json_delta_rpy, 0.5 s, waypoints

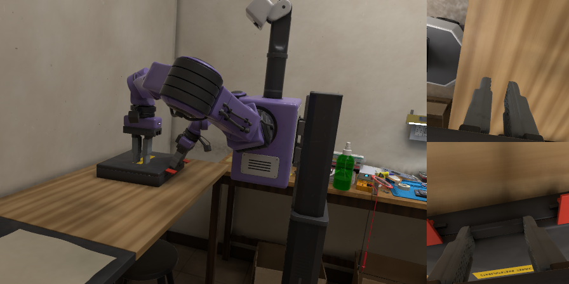R 430 -128 865, 44 3 -90, -7 100 0, 60. L 366 268 983, 0 1 -100, 100 7 0, 19. Base. Camera -71 1024 1226, 28 -94 -21, -95 -30 7

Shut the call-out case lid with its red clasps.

{"right": {"position": {"x": 4.3, "y": 0.1, "z": -5.0}, "rotation": {"roll": 0.0, "pitch": 1.4, "yaw": 0.0}, "grip": 0.74}, "left": {"position": {"x": 1.6, "y": 0.3, "z": -0.5}, "rotation": {"roll": 0.0, "pitch": 0.1, "yaw": 0.0}}, "base": {"forward": 0.1, "left": 0.0, "turn_left": 0.0}}
